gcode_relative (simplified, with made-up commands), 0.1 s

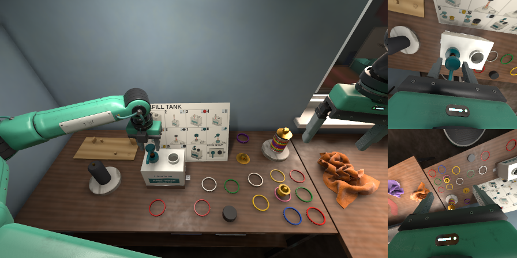R 431 -240 469, 0 0 -100, 1 100 0, 100. L 510 258 233, 0 0 -100, 15 -99 -1, 51. Base. Camera 135 15 749, 69 13 -71, 18 -98 0

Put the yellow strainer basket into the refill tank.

T1 G91 G1 X4.5 Y-2.7 Z-14.5 A0.0 B0.0 C0.0 S59.7
T2 G91 G1 X-2.6 Y3.6 Z9.9
